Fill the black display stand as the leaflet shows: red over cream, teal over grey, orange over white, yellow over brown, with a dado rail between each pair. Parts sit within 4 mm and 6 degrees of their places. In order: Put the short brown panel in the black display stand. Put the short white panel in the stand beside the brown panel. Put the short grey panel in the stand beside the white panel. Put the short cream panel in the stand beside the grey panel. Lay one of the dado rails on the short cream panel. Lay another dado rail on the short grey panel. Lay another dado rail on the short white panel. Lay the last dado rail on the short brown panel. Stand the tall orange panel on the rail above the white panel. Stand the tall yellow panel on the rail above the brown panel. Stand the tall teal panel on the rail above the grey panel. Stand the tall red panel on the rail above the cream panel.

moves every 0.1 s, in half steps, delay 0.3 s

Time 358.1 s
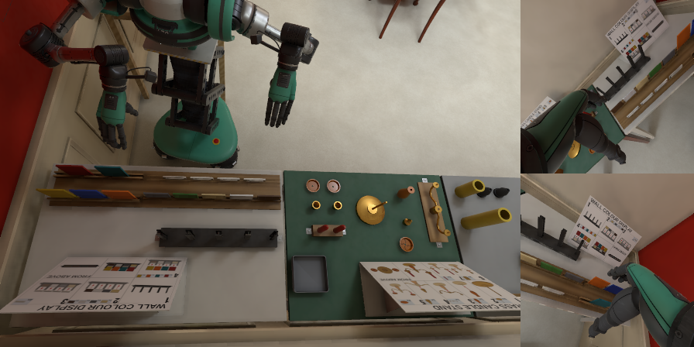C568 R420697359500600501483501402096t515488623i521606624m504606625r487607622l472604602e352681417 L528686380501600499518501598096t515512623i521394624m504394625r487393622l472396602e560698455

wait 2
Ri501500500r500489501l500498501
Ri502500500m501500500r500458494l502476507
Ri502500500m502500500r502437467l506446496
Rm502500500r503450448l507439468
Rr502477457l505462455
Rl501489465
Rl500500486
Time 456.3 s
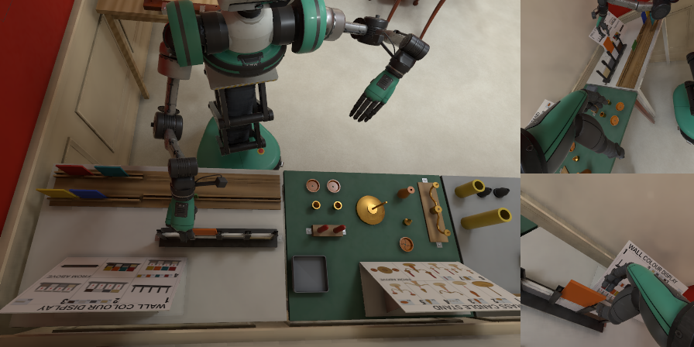C568 R468715290501600494493494400033t515523625i524571626m507571625r490541565l479539559e441721376 L607692392500600500563500578090t515506625i521401625m504401625r488400622l472400605e628691477

R372524533
R372524533504498501500
R371526535
R370526534502498501500
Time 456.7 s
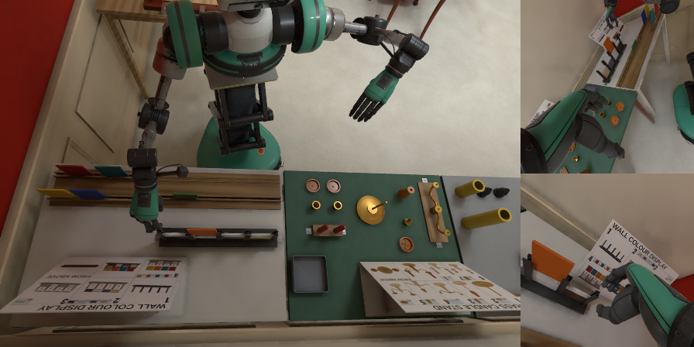C568 R442719297502600495495495400033t515523625i524571626m506571625r490540566l479539559e427725385 L606692392500600500563500578090t515506625i521401625m504401625r488400622l472400605e628691477

R370526534501498503500
R372524533502498501500
R371524535502498501500
R371526535504498501500
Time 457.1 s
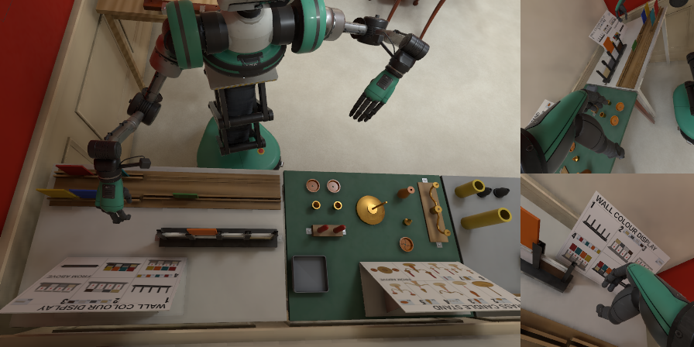C568 R415725304501600497497497400033t515523625i524571626m506571625r490540566l479539559e417726396 L607692392500600500563500578090t515506625i521401625m504401625r488400622l472400605e628691477

R371526535
R372524533502498501500
R371524535501498503500
R371524535501498503500
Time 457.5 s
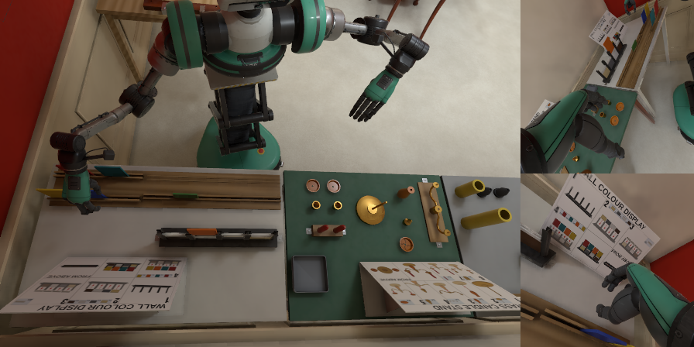C568 R389730311501600498498498400033t515523625i524571626m506571625r490540566l479539559e409725403 L607692392500600499563500578090t515506625i521401625m504401625r488400622l472400605e628691477

R377524532502498501500
R386522530502498501500
R410518524501498503500
R438512517
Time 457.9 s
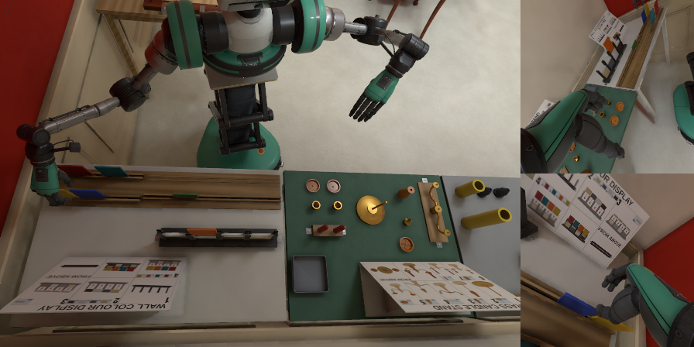C568 R362735318501600499500499400033t515523625i524571626m506571625r490540566l479539559e403720406 L606692392500600499563500578090t515506625i521401625m504401625r488400622l472400605e628691477

R469504508
R489500502
hold
hold
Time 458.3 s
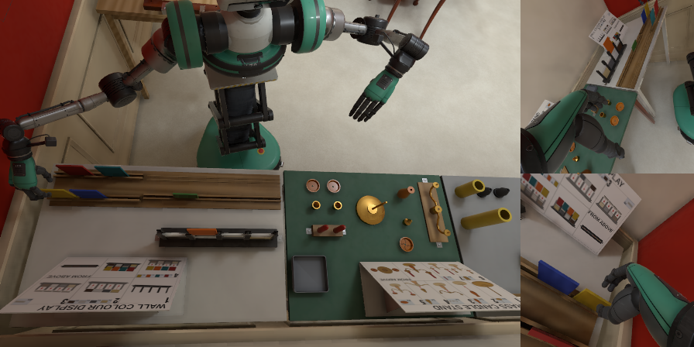C568 R345739322501600500501500400033t515523625i524571626m506571625r490540566l479539559e397713405 L606692392500600499563500578090t515506625i521401625m504401625r488400622l472400605e628691477

R501518496t500504500i500496500m500497500
R498536493t500506500i500493500m500495500
R498546493
R500542496t500505500i500493500m500495500
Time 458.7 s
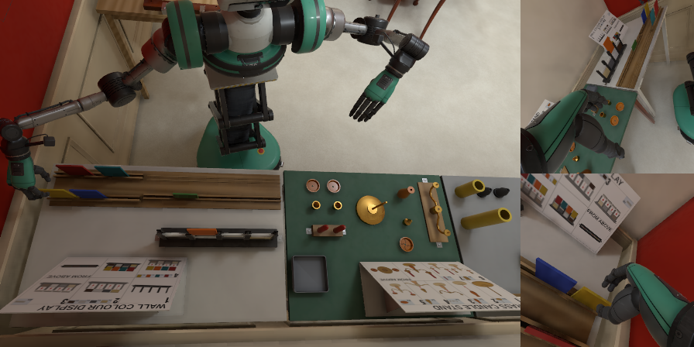C568 R345739322500600500501500400033t515523625i524571626m506571625r490540566l479539559e396712404 L607692392500600500563500578090t515506625i521401625m504401625r488400622l472400605e628691477

R501540498t500505500i500493500m500495500
R500534500i500493500m500495500
R500520500t500505500i500493499m500495500
Rt499505500i500493499m500495500
